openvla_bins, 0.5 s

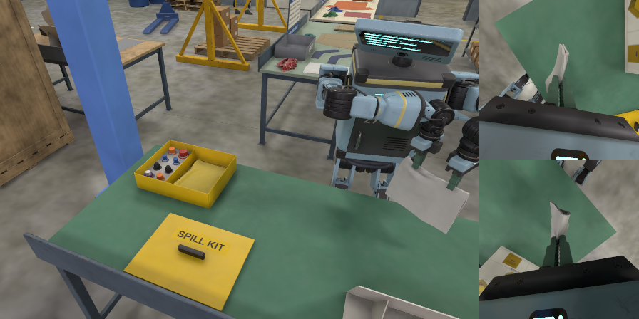R 636 19 1125, 1 80 60, 85 -33 42, 4. L 703 86 1035, 1 80 60, -85 32 -42, 5. Base. Camera 996, -1 -81 -59

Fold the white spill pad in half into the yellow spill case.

128 128 128 128 128 128 7 128 128 128 128 129 128 6 133 112 121
